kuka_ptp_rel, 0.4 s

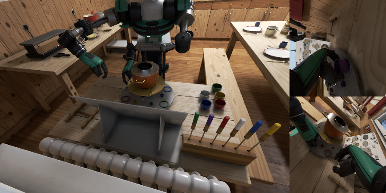R joints 87 55 -68 77 111 -79 -62, 575 -263 887, -1 -1 -100, 17 99 -1, 22, tips 15 28 124, 23 65 126, 6 65 125, -10 41 66, -22 39 59. L joints 76 0 -97 97 16 -90 49, 444 -131 749, 34 41 -85, -77 64 1, 49, tips 14 -14 124, 24 -78 125, 6 -77 125, -10 -43 56, -22 -41 51. Torso joints 178. Base. Camera 1156 61 1261, -73 -12 -67, -9 99 -7

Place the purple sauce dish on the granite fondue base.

L: PTP_REL {A1 -0.11, A2 0.11, A3 -0.10, A4 -0.11, A5 -0.12, A6 0.23, A7 0.04}
L: GRIP(33.3)
L: SET_thumb({thumb_x 1.7, thumb_y -2.8, thumb_z -0.2})
